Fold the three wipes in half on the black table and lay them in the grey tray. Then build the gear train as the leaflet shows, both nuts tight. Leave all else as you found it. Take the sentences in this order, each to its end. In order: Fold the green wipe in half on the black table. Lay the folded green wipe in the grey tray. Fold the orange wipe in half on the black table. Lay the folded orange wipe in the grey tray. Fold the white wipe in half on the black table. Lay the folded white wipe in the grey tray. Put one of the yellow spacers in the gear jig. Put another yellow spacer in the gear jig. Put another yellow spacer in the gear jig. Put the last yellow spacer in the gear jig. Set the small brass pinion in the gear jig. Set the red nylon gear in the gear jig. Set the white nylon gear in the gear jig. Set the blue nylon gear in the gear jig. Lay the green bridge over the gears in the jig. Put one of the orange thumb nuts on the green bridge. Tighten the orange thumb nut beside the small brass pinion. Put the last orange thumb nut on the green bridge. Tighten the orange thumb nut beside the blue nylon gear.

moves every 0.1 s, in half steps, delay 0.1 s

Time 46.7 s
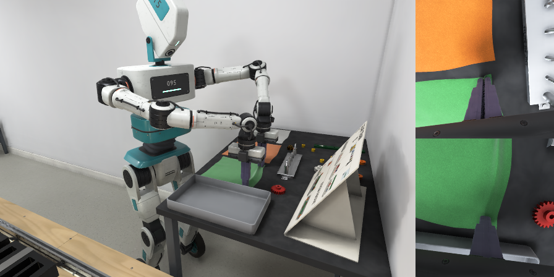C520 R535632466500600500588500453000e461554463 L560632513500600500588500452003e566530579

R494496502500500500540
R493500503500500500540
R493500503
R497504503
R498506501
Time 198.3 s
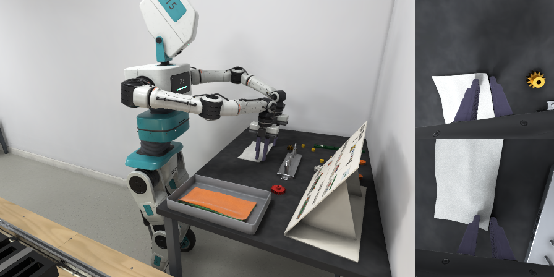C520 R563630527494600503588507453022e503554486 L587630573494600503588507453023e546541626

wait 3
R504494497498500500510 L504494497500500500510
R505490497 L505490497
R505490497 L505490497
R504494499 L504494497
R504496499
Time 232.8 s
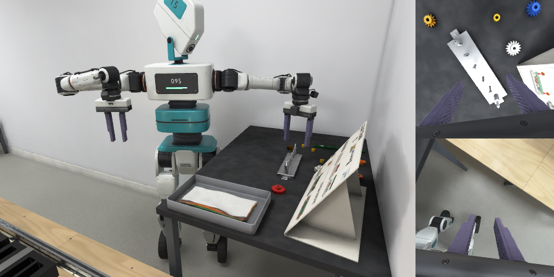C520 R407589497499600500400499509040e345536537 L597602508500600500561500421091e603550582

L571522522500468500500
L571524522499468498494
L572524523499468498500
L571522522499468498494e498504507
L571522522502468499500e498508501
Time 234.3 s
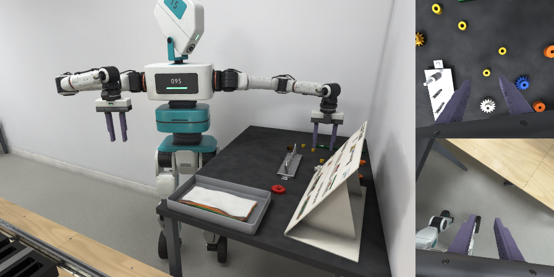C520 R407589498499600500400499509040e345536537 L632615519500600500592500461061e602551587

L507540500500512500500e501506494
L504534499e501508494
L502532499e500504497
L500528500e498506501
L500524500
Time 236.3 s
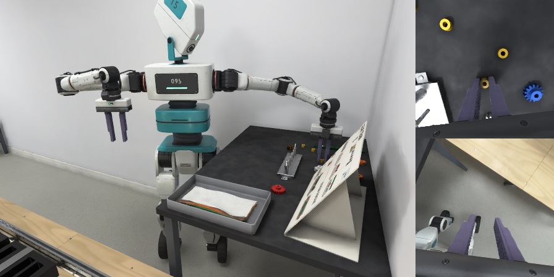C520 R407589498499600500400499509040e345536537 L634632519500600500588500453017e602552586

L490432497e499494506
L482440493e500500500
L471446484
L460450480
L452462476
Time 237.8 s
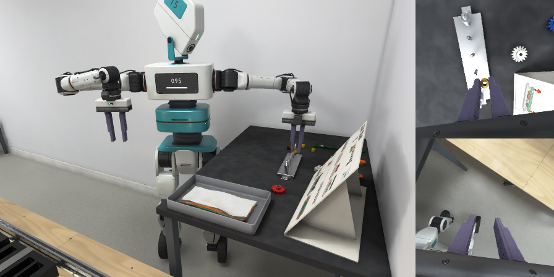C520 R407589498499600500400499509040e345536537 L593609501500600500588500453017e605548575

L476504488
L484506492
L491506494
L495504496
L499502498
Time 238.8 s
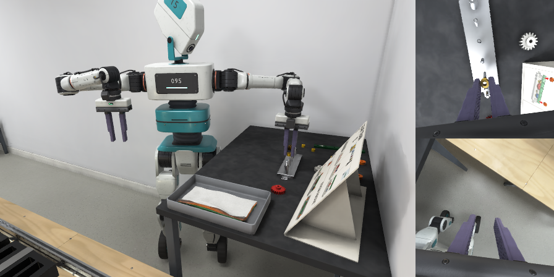C520 R407589498499600500400499509040e345536537 L586612497500600500588500453017e605546570

L502516499
L500514500
L500512500
L500510500
L500508500
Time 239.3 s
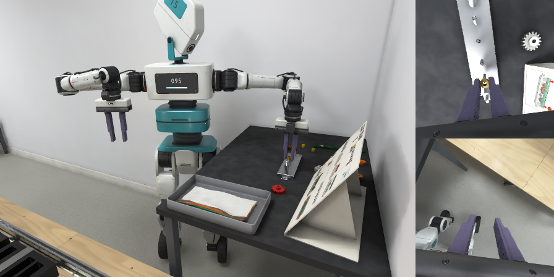C520 R407589498499600500400499509040e345536537 L587617497500600500588500453017e605546570

L500506500
L500504500
hold
hold
hold
L500516500
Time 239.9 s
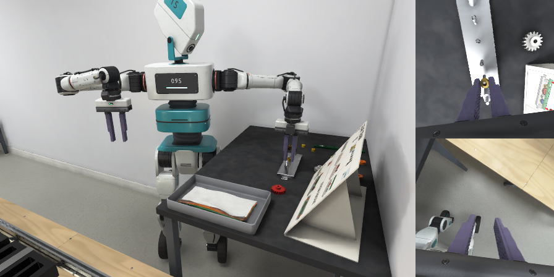C520 R407589498499600500400499509040e345536537 L587618497500600500588500453017e605545570

L500530500
L500534500e499506496
L500530500
L500522500
L500518500
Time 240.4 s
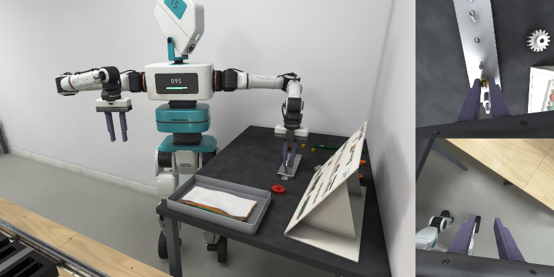C520 R407589498499600500400499509040e345536537 L587625497500600500588500453017e605546569

L500514500
L500508500
L500504500
L500504500
hold
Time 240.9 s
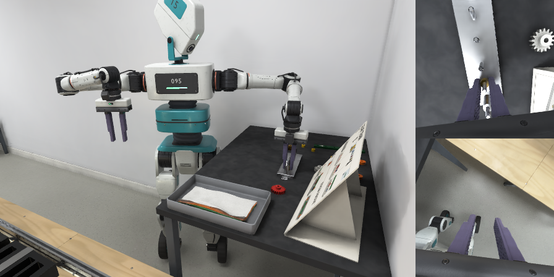C520 R407589498499600500400499509040e345536537 L587628497500600500588500453017e605546569

hold
hold
L500500500
L500502500
L500504500
hold
hold
L500506500500500500515
L500506500500500500513
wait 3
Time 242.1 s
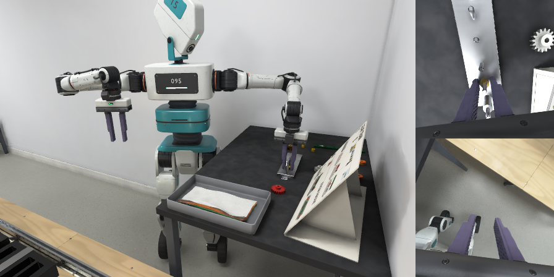C520 R407590498499600500400499509040e345536537 L587629497500600500588500453032e605546568

hold
hold
hold
L500470500
L500440500
L500430500
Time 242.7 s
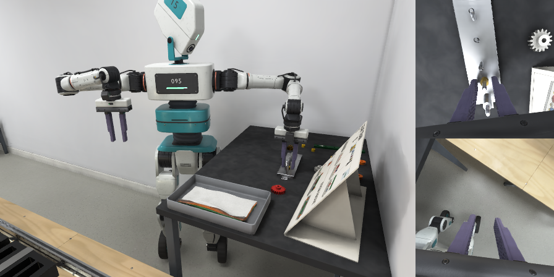C520 R407589497499600500400499509040e345536537 L587624497500600500588500453030e605546569

L502438503
L519446508
L538456517e497512520
L556474525e496516531
L566492531e494516535
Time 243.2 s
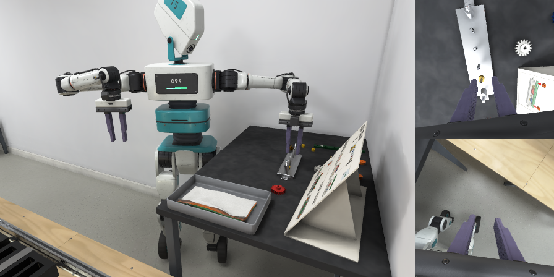C520 R407590498499600500400499509040e345536537 L592609500500600499588500452030e605547573

L575502534
L585506537
L593506541
L595504544e493506528
L595506544e494508519
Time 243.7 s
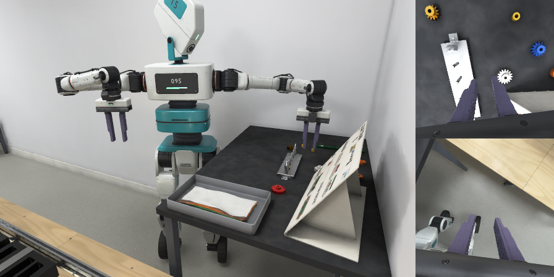C520 R407590498499600500400499509040e345536537 L615610510499600500588501453030e603549583

L593506541e497504510
L588508537e498502507
L579510536500500497504
L568510531
L556512525
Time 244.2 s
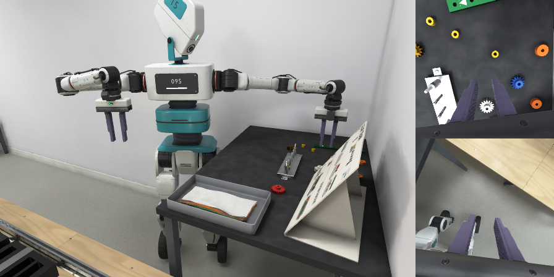C520 R407589498499600500400499509040e345536537 L637612520499600500588501453030e602550586

L544520519
L535530514
L527542510e499508496
L522546509e501512492
L512530506
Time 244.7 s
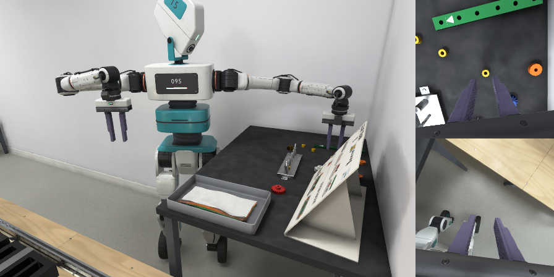C520 R407589498499600500400499509040e345536537 L649620525500600500588500453034e603550584

hold
hold
hold
L501512502
L500524503
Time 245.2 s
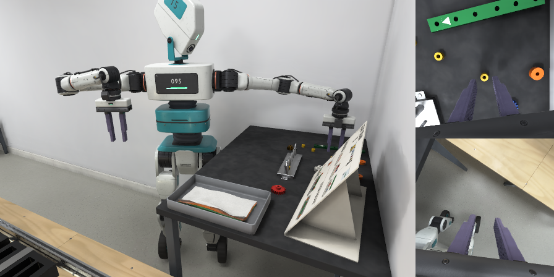C520 R407589498499600500400499509040e345536537 L650623525500600500588500452034e603551584

L498526501
L500522500
L500518500
L500518500
L500516500
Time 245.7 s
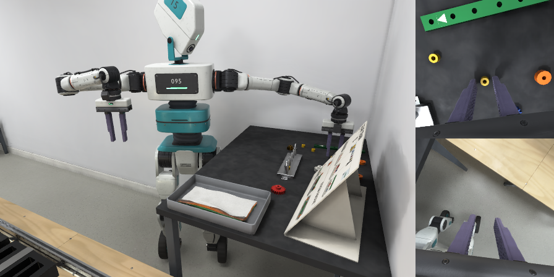C520 R407589498499600500400499509040e345536537 L650629526500600500588500453034e603552584

L500512500
L500506500
L500502500
hold
hold
L500500500500500500466
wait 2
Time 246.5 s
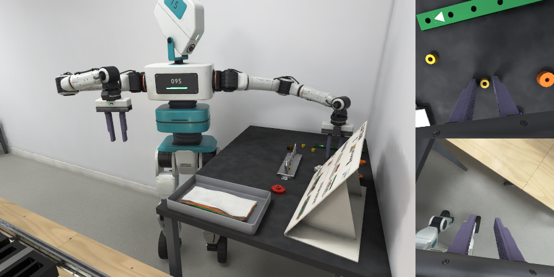C520 R407589498499600500400499509040e345536537 L650631526500600500588500453034e603552583

hold
hold
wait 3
L497466500
L493434498e497496512
L485428496e499498508
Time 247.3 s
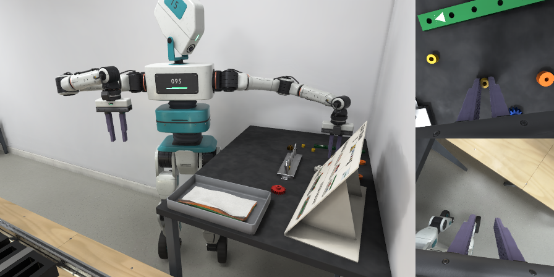C520 R407589498499600500400499509040e345536537 L650629526500600500588500453017e603551584

L477438492
L467446490
L459450486
L452462483
L447476482
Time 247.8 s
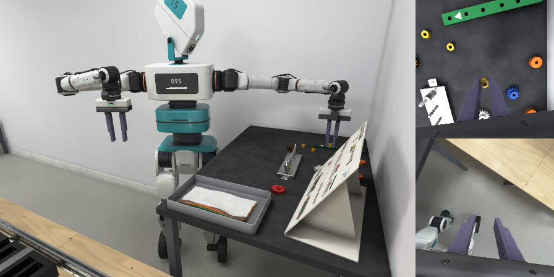C520 R407589498499600500400499509040e345536537 L642612523501600500588499453017e602550587

L440490480e498508504
L435496476e498510501
L428500474e498508501
L420500473
L413500470
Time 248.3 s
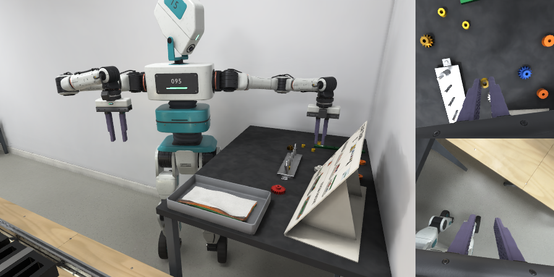C520 R407589498499600500400499509040e345536537 L626608517501600500588499453017e601551588

L412500469
L414502469e506500481
L420502473e506502478
L430500477e506498478
L441500481e506496481
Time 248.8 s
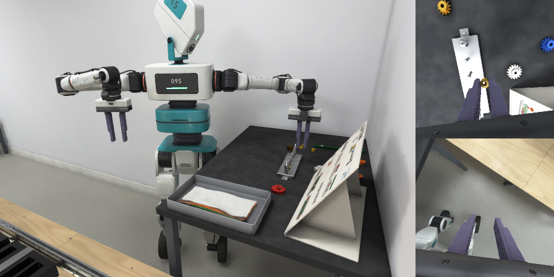C520 R407590498499600500400499509040e345536537 L602609510501600500588499453017e603550584

L454502485
L468504487
L482504493
hold
L500500500
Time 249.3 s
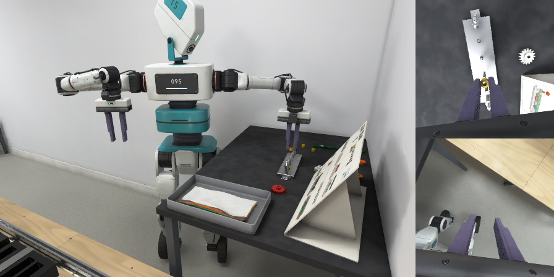C520 R407589498499600500400499509040e345536537 L591609506500600500588500453017e604549580

hold
hold
hold
L500514500
L500528500
L502528499
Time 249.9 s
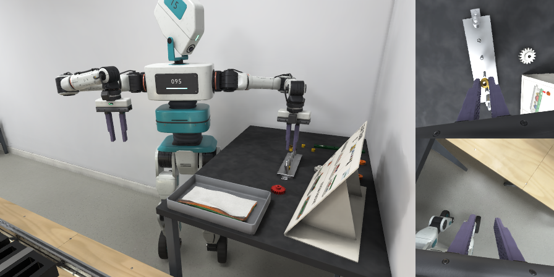C520 R407589498499600500400499509040e345536537 L591610506500600500588500453017e604549580

L502522499
L500518500
L498514501
L500510500
L500508500
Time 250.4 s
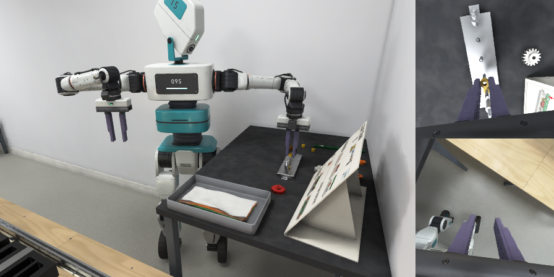C520 R407589498499600500400499509040e345536537 L591616506500600500588500453017e604548580

L500506500
hold
hold
L500500500
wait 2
L500516500e499508498
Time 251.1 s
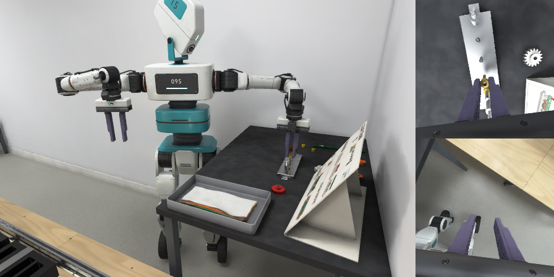C520 R407589498499600500400499509040e345536537 L591618506500600500588500453017e604548580

L500532500
L500536500
L500530500
L500524500
L500518500
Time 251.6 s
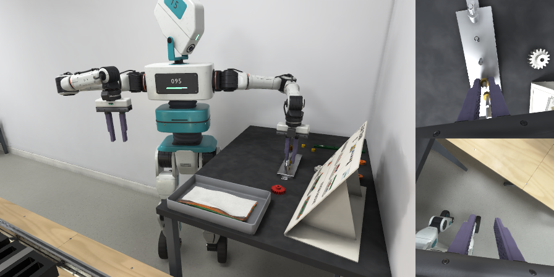C520 R407589498499600500400499509040e345536537 L591625506500600500588500453017e604548579

L500512500
L500508500
L500506500
L500504500
hold
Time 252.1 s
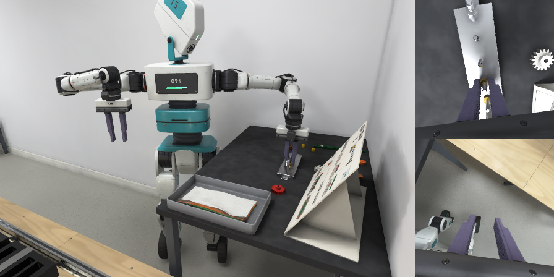C520 R407589498499600500400499509040e345536537 L591628506500600500588500453017e604548579

hold
L500502500500500500514
hold
hold
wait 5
L500470500
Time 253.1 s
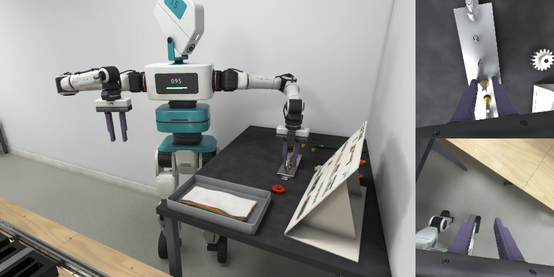C520 R407589498499600500400499509040e345536537 L591628506500600500588500453031e604548579

L500442500
L500434500e498508504
L502440503
L515448514
L530456530
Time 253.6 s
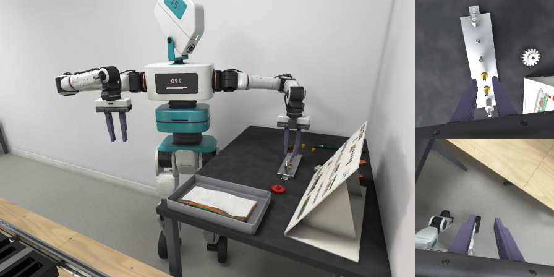C520 R407589498499600500400499509040e345536537 L592614506500600499588500453031e604549580

L541474542
L547494550e485514546
L556504555e481516552
L561504559e478514554
L563504565e477506552
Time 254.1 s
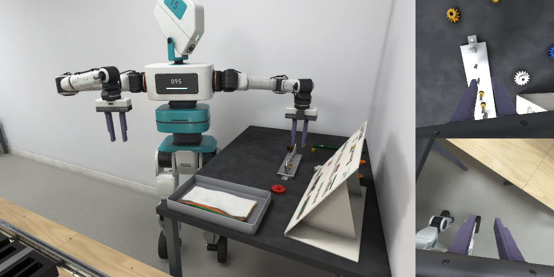C520 R407590498499600500400499509040e345536537 L605609519500600500588500453031e600552592

L565506567e477492552
L567506567e479478548
L566506565e480484540
L561508562e483494530
L556508555502500499504e487496522
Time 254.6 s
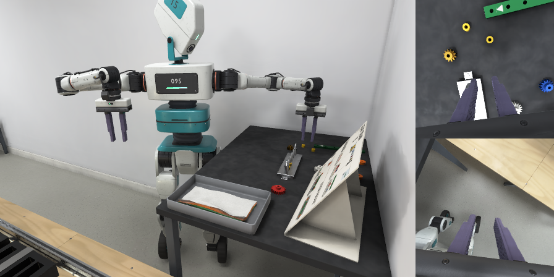C520 R407589498499600500400499509040e345536537 L621611535500600500588500453031e594550605

L549510549e491498514
L540512540e493500510
L531522532e491506512
L526530525e493510508
L521540522
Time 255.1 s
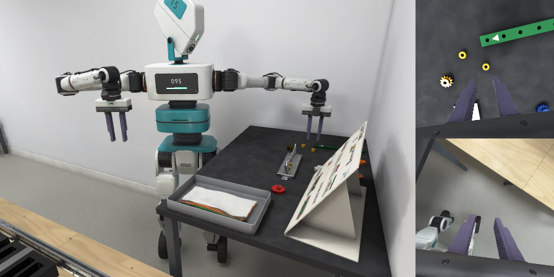C520 R407590498499600500400499509040e345536537 L634615548500600500588500452035e591550610

L516546515
L510532510
hold
hold
hold
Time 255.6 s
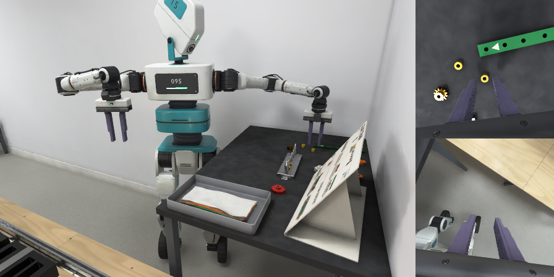C520 R407589498499600500400499509040e345536537 L637623551500600500588500453035e591552610

hold
L500512500
L499522498
L499524498
L500522500
L500520500e497514500
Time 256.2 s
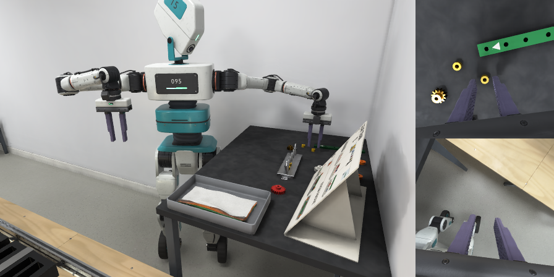C520 R407589498499600500400499509040e345536537 L637626551500600500588500453035e591553610

L500518500
L500516500
L500514500
hold
L500502500
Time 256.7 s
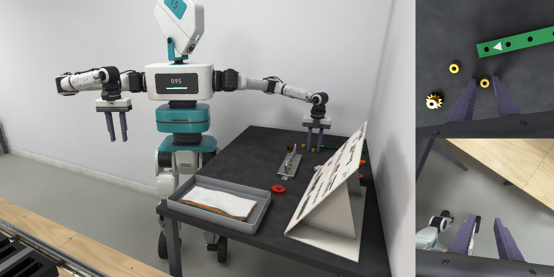C520 R407589498499600500400499509040e345536537 L637631551500600500588500453035e590555610

hold
hold
L500500500500500500466
hold
hold
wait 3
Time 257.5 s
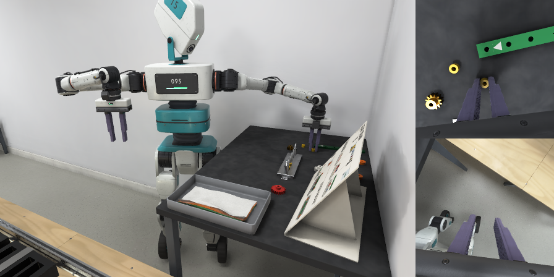C520 R407589498499600500400499509040e345536537 L637631551500600500588500453017e590555610

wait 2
L499466498
L495434496e501482504
L487428490e501480504
L482436483e503482500
L475444476e505488496
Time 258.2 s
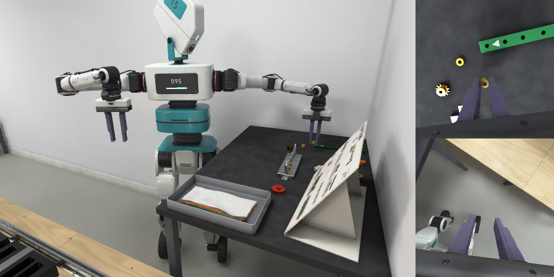C520 R407590498499600500400499509040e345536537 L635619550501600500588499453017e590552611

L466452471
L462464466
L458476464
L452488459
L447496452e511504482
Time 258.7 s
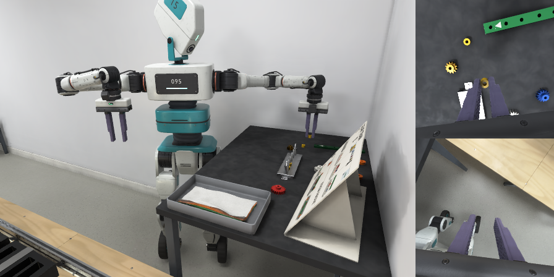C520 R407589498499600500400499509040e345536537 L625608541501600500588500453017e592549609

L439500445e515508474
L435502439e519504468
L432502439e521500462
L433500440e522498459
L442500449
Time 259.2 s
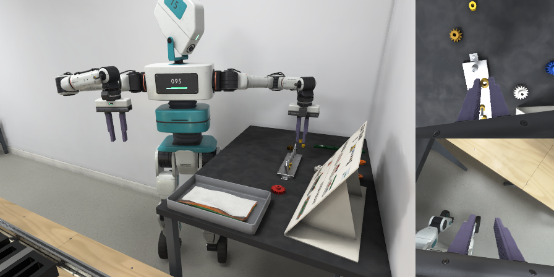C520 R407589498499600500400499509040e345536537 L608608525501600501588500453017e597549600

L450502457
L462504466
L475504476
L486502488
L495500496498500501500
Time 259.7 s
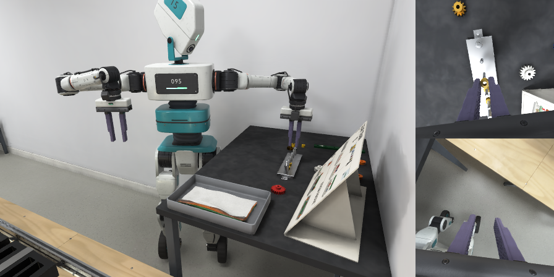C520 R407589498499600500400499509040e345536537 L597609516500600501588500453017e601548591

hold
hold
L500514500
L500528500
L500530500
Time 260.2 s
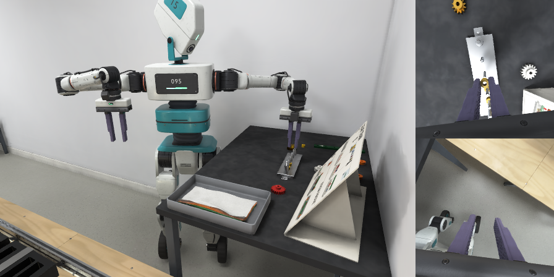C520 R407589498499600500400499509040e345536537 L596611516500600500588500453017e601547591

L502522499e500504503
L500516500e498510501
L500512500e500502503
L500510500e500498500
L500508500
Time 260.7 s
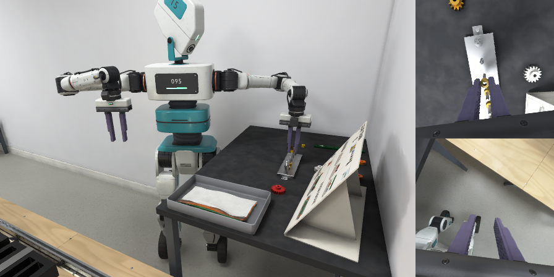C520 R407590498499600500400499509040e345536537 L597617516500600500588500453017e601548591

L502506499
hold
L500502500
hold
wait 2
L500516500
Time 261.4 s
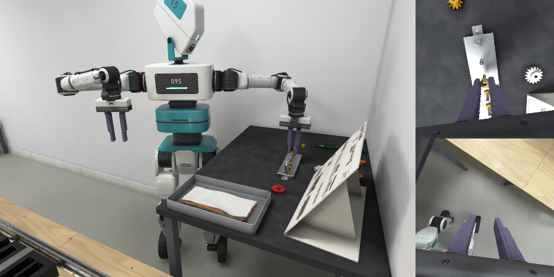C520 R407589498499600500400499509040e345536537 L597618516500600500588500453017e601548591

L500532500
L500534500
L500530500
L500524500
L500518500
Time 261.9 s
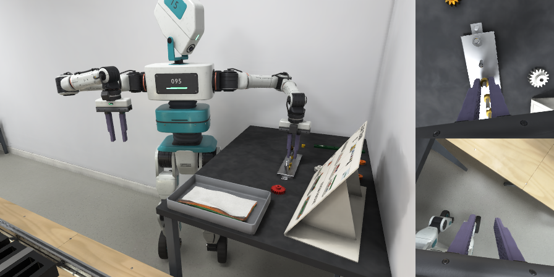C520 R407589498499600500400499509040e345536537 L597625516500600500588500453017e601547590

L500512500e500504500
L500508500e499510498
L500506500e500502500
L500504500e500498497
L500502500
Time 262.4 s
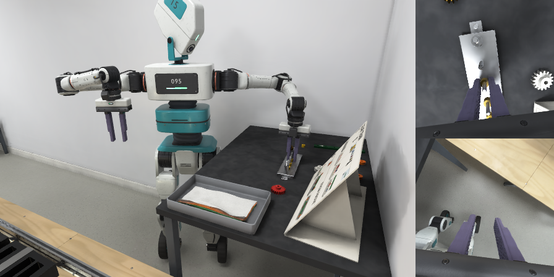C520 R407589498499600500400499509040e345536537 L597628516500600500588500453017e601548590

hold
hold
L500502500500500500515
L500502500500500500514
hold
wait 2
